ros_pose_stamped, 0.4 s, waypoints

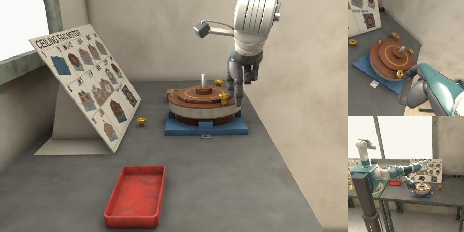R 354 -296 103, 0 1 -100, 1 -100 -1, 45, tips 15 17 125, 24 78 126, 6 76 125, -10 40 65, -22 39 59. Base. Camera 457 462 332, 6 -94 -34, -100 -5 -4
pose: {position: {x: 0.3536, y: -0.2963, z: 0.1032}, orientation: {x: -1.000, y: -0.007, z: 0.000, w: 0.003}}
gripper: {position: 0.0451}
thumb: {thumb_x: 0.0150, thumb_y: 0.0173, thumb_z: 0.1247}
index: {index_x: 0.0237, index_y: 0.0784, index_z: 0.1257}
middle: {middle_x: 0.0062, middle_y: 0.0763, middle_z: 0.1253}
ring: {ring_x: -0.0102, ring_y: 0.0403, ring_z: 0.0654}
little: {little_x: -0.0215, little_y: 0.0390, little_z: 0.0592}
base: {forward: 0.0000, left: 0.0000, turn_left: 0.000}

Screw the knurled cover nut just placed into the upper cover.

pose: {position: {x: 0.3909, y: -0.2819, z: 0.1027}, orientation: {x: -1.000, y: -0.008, z: 0.002, w: 0.004}}
gripper: {position: 0.0427}
thumb: {thumb_x: 0.0151, thumb_y: 0.0178, thumb_z: 0.1247}
index: {index_x: 0.0231, index_y: 0.0734, index_z: 0.1249}
middle: {middle_x: 0.0062, middle_y: 0.0760, middle_z: 0.1253}
ring: {ring_x: -0.0102, ring_y: 0.0404, ring_z: 0.0657}
little: {little_x: -0.0212, little_y: 0.0390, little_z: 0.0592}
base: {forward: -0.0001, left: 0.0001, turn_left: 0.000}
